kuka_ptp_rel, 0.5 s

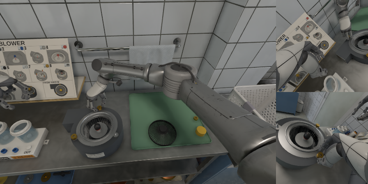R joints 80 10 -72 59 114 -68 -68, 615 166 114, -1 1 -100, -54 84 1, 21, tips 15 31 135, 26 69 135, 7 68 135, -11 43 71. L joints 37 107 -45 129 82 -38 27, 530 439 277, 0 0 -100, -94 34 0, 40, tips 14 -22 134, 25 -79 135, 7 -79 135, -11 -43 71. Torso joints 749. Base. Camera 138 -2 663, 72 -7 -69, -9 -100 0

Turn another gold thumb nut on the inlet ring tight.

R: PTP_REL {A1 -0.02, A2 -0.16, A3 0.10, A4 -0.27, A5 -0.07, A6 -0.13, A7 -0.08}
R: GRIP(4.3)
R: SET_thumb({thumb_x -0.2, thumb_y 4.2, thumb_z -1.7})
R: SET_index({index_x -0.1, index_y -2.9, index_z -0.7})
R: SET_middle({middle_x -0.2, middle_y -3.1, middle_z -1.2})
R: SET_ring({ring_x 0.2, ring_y 0.4, ring_z -1.1})
L: PTP_REL {A1 -0.01, A2 -0.06, A3 -0.02, A4 -0.12, A5 0.10, A6 0.01, A7 -0.14}
L: GRIP(40.6)
